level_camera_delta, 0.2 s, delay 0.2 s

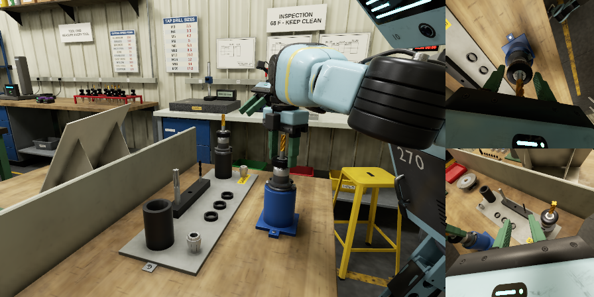R 77 131 863, -73 58 -35, -43 0 90, 36. L 147 211 620, 1 100 -2, 46 -2 -89, 60. Camera 393, 0 29 96, 100 0 0

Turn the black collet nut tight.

R500500500 L500499500499402501500
